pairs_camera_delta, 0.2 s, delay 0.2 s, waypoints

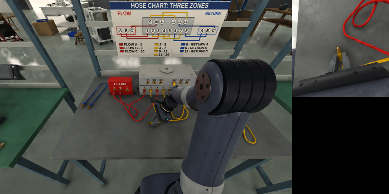R 41 146 668, -48 70 52, -19 -67 72, 15. Base. Head 0 44. Camera 585, 0 -72 -69

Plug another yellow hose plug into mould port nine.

position x=-1 y=-30 z=-23 rotation rx=+0.3 ry=+0.2 rz=+0.8 grip=-14 | base forward=+0 left=+0 turn_left=+0.0 | head pan=-0.1 tilt=+0.1
